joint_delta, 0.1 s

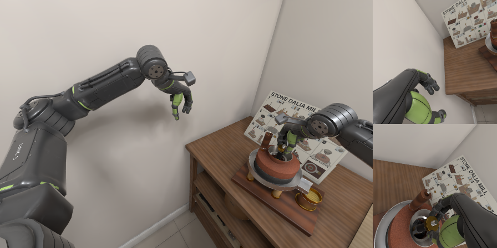R joints 84 26 -77 78 60 -70 39, 633 -88 220, 0 0 -100, 97 24 0, 23, tips 10 28 124, 24 67 125, 6 66 125, -10 40 59, -21 41 54. L joints 93 60 -69 105 75 -84 38, 516 280 327, -1 0 -100, -100 10 1, 40, tips 15 -19 125, 24 -74 125, 6 -74 125, -10 -40 66, -22 -39 59. Torso joints 456. Base. Head 28 36. Camera 102 43 622, 72 38 -58, 47 -89 0

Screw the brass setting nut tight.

R502498499498497497509485t510534486i497483494m499484493r500501498l500500498 L499501500500500501500500t500500500i500500500m500500500r500500500l500500500 B500500500
